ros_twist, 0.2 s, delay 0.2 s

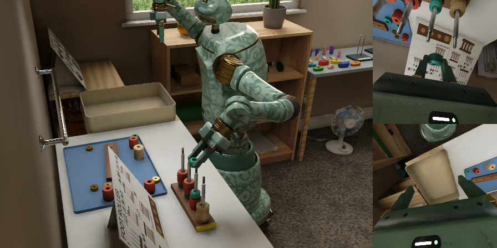R 351 -101 412, 1 0 -100, -1 100 0, 110. L 326 699 234, 66 14 -74, -21 98 -1, 32. Base. Camera 522 1743 933, -14 -87 -47, -99 16 1

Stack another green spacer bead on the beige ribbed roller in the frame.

right_twist: {linear: {x: 0.000, y: 0.000, z: 0.000}, angular: {x: 0.00, y: 0.00, z: 0.00}}
right_gripper: {position: 0.110}
left_twist: {linear: {x: -0.029, y: 0.034, z: -0.009}, angular: {x: 0.00, y: 0.01, z: -0.01}}
left_gripper: {position: 0.022}
cmd_vel: {linear: {x: 0.000, y: 0.000}, angular: {z: 0.00}}
